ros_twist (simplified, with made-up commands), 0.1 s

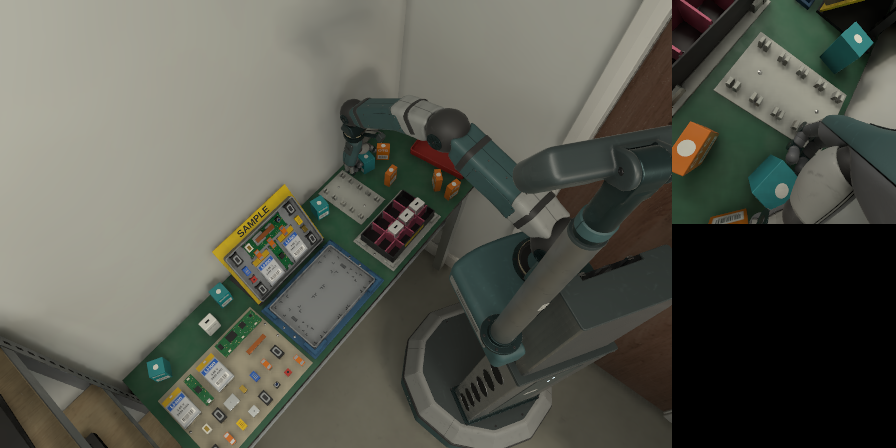R 635 227 850, 20 -57 -80, -27 75 -60, 43, tips 15 8 125, 23 65 96, 5 67 101. Base. Camera -253 566 2134, 47 -12 -87, -32 -95 -5

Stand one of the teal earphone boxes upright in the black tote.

twist: {linear: {x: 0.005, y: -0.009, z: -0.010}, angular: {x: 0.00, y: 0.01, z: -0.04}}
gripper: {position: 0.044}
thumb: {thumb_x: 0.000, thumb_y: 0.000, thumb_z: 0.000}
index: {index_x: 0.000, index_y: 0.000, index_z: 0.000}
middle: {middle_x: 0.000, middle_y: 0.000, middle_z: 0.000}
cmd_vel: {linear: {x: 0.000, y: 0.000}, angular: {z: 0.00}}
